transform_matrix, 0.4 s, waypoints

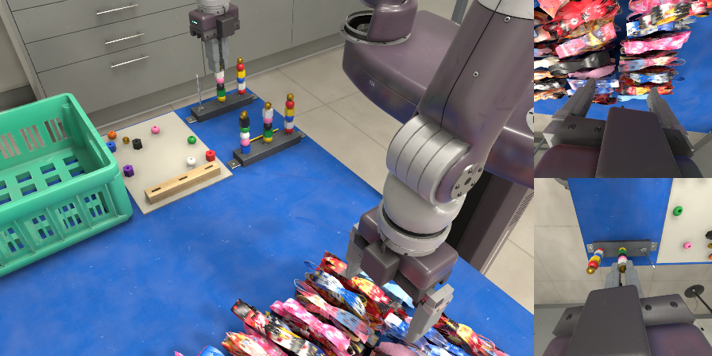R 265 -439 118, 1 0 -100, 98 17 1, 13. L 373 179 107, 0 0 -100, 0 -100 0, 94. Base. Camera 650 329 566, -41 -61 -68, -83 56 0
right matrix: -0.175 0.985 0.005 0.265 0.985 0.175 0.004 -0.439 0.003 0.006 -1.000 0.118; gripper: 0.013
left matrix: 1.000 0.000 -0.002 0.373 0.000 -1.000 0.001 0.179 -0.002 -0.001 -1.000 0.107; gripper: 0.094
base: 0.000 0.000 0.000

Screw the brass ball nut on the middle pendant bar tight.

right matrix: 0.545 0.838 0.004 0.265 0.838 -0.545 0.000 -0.440 0.003 0.003 -1.000 0.118; gripper: 0.009
left matrix: 1.000 0.000 -0.001 0.373 0.000 -1.000 0.001 0.179 -0.001 -0.001 -1.000 0.107
